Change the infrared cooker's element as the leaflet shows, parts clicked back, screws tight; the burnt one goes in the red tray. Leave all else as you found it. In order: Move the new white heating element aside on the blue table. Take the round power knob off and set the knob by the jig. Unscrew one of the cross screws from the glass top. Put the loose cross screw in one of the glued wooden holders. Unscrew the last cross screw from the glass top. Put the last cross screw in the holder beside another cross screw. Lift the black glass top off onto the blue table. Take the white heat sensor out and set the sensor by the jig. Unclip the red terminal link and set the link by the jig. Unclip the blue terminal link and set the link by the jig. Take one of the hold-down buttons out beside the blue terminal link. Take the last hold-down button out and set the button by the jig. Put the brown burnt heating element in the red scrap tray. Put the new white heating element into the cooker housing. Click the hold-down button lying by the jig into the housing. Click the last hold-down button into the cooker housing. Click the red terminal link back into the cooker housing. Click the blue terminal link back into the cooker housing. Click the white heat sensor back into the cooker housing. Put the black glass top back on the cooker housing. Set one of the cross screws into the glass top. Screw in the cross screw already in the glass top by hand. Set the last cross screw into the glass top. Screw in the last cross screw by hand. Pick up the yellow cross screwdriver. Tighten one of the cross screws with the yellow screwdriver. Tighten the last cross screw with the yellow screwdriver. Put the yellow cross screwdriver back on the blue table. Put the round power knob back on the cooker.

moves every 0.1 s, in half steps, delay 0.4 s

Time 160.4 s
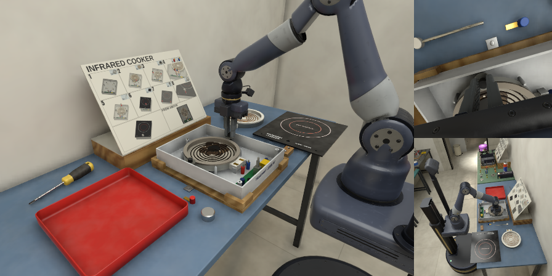C526 R519602459500600500578500437014e574491423

R552456518
R579484525
R591498528
R594500530500500500500
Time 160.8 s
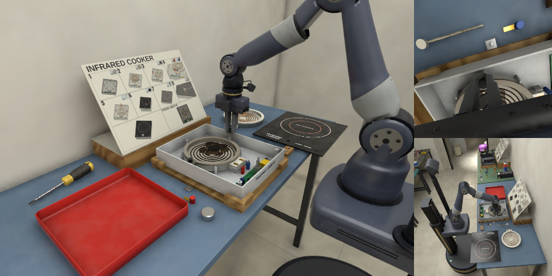C526 R521596460500600500578500437014e577490421

R586508528
R573520522
R550544517
R528568510
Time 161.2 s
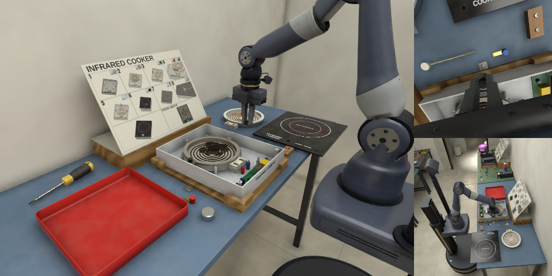C526 R538593465500600500578500437014e587485419

R510586504
R504588500
R502564499
R500534500
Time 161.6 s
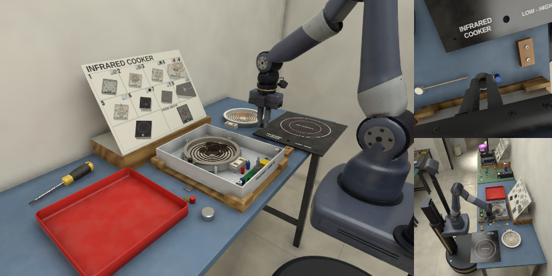C526 R551600470500600500578500437014e593484421

R499514498
R501508497500500500512
R502504499
hold
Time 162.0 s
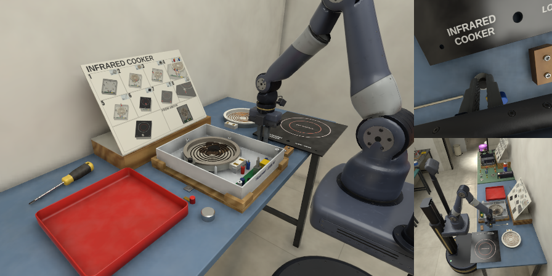C526 R552616470500600500578500437014e585489431

hold
hold
hold
R500454500
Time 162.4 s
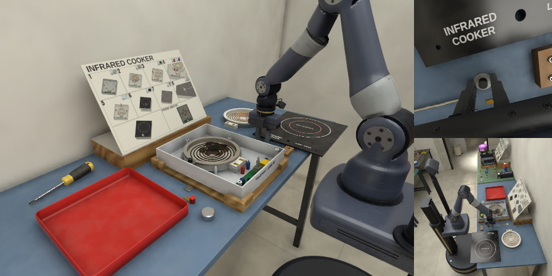C526 R552618470500600500578500437026e584491432

R500410500
R499396496
R490408491
R471434475
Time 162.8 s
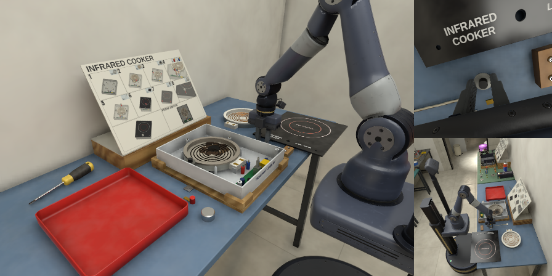C526 R552617470500600500578499437026e584491432

R451460459
R433482445
R422494439
R418500436
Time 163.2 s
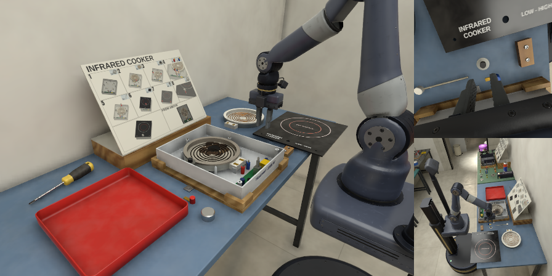C526 R550596468500600500578500437026e593484421

R418500434
R420500433
R420500433
R418500436
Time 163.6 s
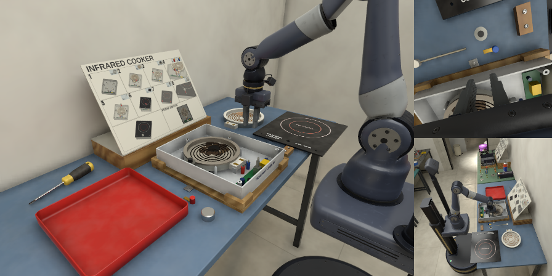C526 R535592456500600500578500437026e590483416

R418500436
R418500436
R420500433
R420500433
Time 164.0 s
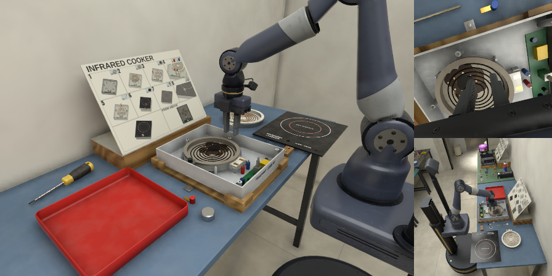C526 R516592442500600500578500437026e581486413

R424504438
R440524451
R461546468
R481548486
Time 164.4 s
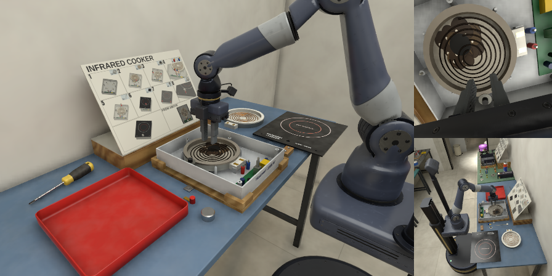C526 R498593428500600500578500437026e570490409

R497534497
R503518501
R503510501
hold
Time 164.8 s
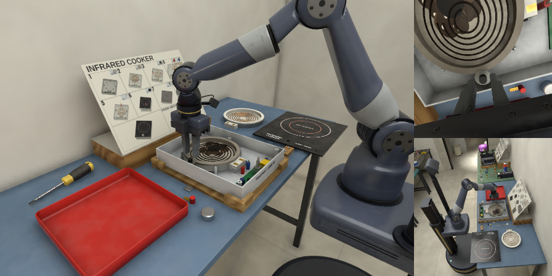C526 R486600418501600500578500437026e559497406

hold
R503498501500500500474
hold
hold
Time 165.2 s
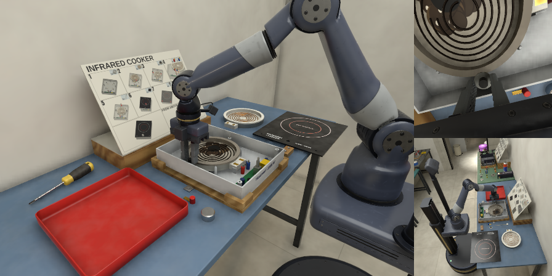C526 R486604418500600500578500437026e556499406

hold
hold
hold
hold
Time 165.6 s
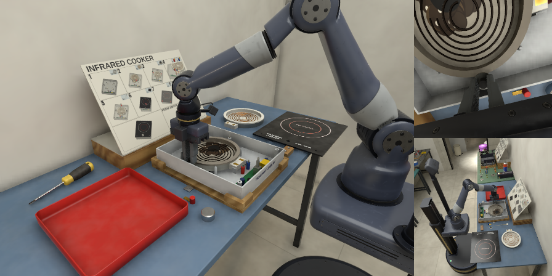C526 R486604418500600500578500437015e556499406

R503494501
R503490501
R503488501
hold
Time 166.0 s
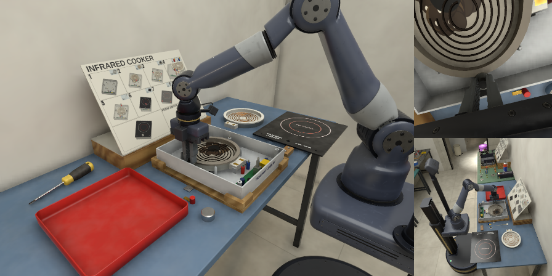C526 R486604418500600500578500437014e556499406

hold
hold
R503492501
R500482500
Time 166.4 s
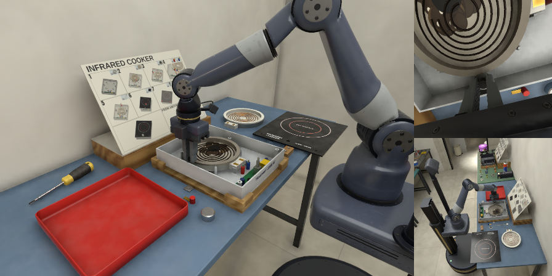C526 R486602418500600500578500437014e557499406

R489458494
R474440482
R449458464
R431496452
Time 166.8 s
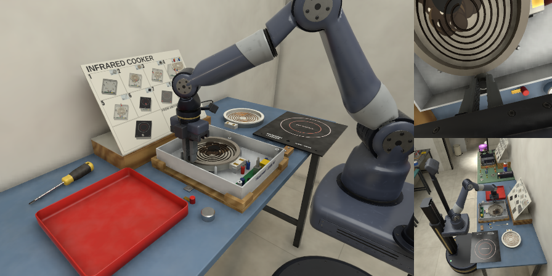C526 R486602418500600500578500437014e557498406

R439534460
R459560473
R482582488
R497596497
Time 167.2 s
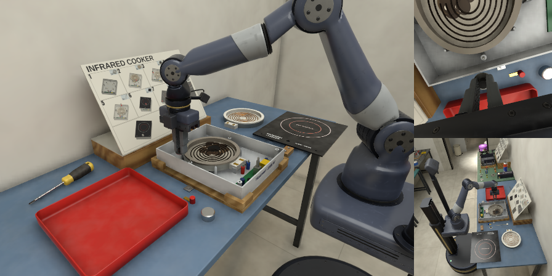C526 R477593413500600500578500437014e556499404

R503578501
R503546501
R503520501
R503510501500500500512
